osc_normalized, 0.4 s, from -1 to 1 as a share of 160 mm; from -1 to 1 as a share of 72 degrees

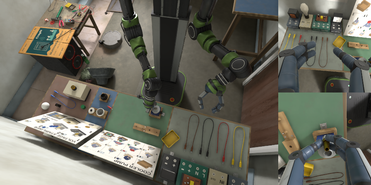R 485 16 896, -1 0 -100, -99 11 1, 5, tips 0 -11 145, 12 10 145, -12 13 146. L 477 329 1116, 71 0 -71, 0 -100 0, 39, tips 0 29 146, 12 -28 147, -12 -28 146. Base. Camera 784 157 1912, -34 -22 -91, -30 95 -12

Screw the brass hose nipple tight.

[-0.005, -0.013, 0.005, -0.005, -0.006, -0.637, 1.00, 0.000, 0.018, -0.011, 0.000, -0.008, -0.006, 0.000, -0.008, -0.007, 0.000, 0.000, 0.000, 0.000, 0.000, 0.000, 0.37, 0.000, 0.000, 0.000, 0.000, 0.000, 0.000, 0.000, 0.000, 0.000, 0.000, 0.000, 0.000]
